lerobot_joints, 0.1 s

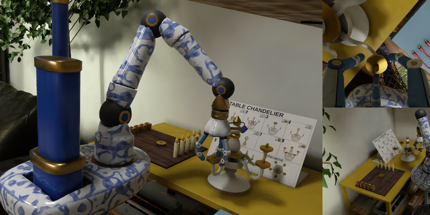R joints 5 19 -54 123 21 48 100, 279 -285 157, 0 0 -100, -99 -14 0, 63, tips 0 -39 146, 34 20 146, -34 20 146. Torso joints 508. Base. Camera -631 -772 582, 75 62 -25, 65 -76 7
{"j1.pos": 5.2, "j2.pos": 18.6, "j3.pos": -54.0, "j4.pos": 123.0, "j5.pos": 20.5, "j6.pos": 47.9, "j7.pos": 100.0, "grip.pos": 44, "thumb_x.pos": 0.0, "thumb_y.pos": -39.3, "thumb_z.pos": 146.2, "index_x.pos": 34.2, "index_y.pos": 19.5, "index_z.pos": 146.2, "middle_x.pos": -34.4, "middle_y.pos": 19.7, "middle_z.pos": 146.4, "t1.pos": 508.1, "forward.pos": 0.0, "left.pos": 0.0, "turn_left.pos": 0.0}

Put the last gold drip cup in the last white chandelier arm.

{"j1.pos": 2.9, "j2.pos": 16.0, "j3.pos": -56.0, "j4.pos": 121.6, "j5.pos": 17.4, "j6.pos": 50.8, "j7.pos": 102.7, "grip.pos": 44, "thumb_x.pos": 0.0, "thumb_y.pos": -39.7, "thumb_z.pos": 146.2, "index_x.pos": 33.8, "index_y.pos": 19.6, "index_z.pos": 146.1, "middle_x.pos": -34.5, "middle_y.pos": 19.9, "middle_z.pos": 146.3, "t1.pos": 508.1, "forward.pos": -0.1, "left.pos": 0.2, "turn_left.pos": 0.0}
